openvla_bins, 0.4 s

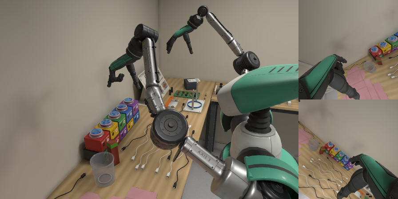R 159 -249 1198, 4 90 43, -97 -8 24, 96, tips 15 -12 123, 21 106 124, 4 106 125, -13 107 122, -28 104 102. L -100 -54 883, 4 90 44, 97 8 -24, 72, tips 15 12 123, 15 -105 124, 6 -44 75, -10 -40 69, -21 -39 63. Base. Camera 895, -4 -90 -43

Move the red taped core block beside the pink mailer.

128 128 128 128 128 128 243 128 128 128 126 128 128 128 102 123 128 112 129 129 122 131 128 128 128 128 128 128 190 128 128 128 128 128 128 128 128 128 128 128 127 128 128 126 128 128 128
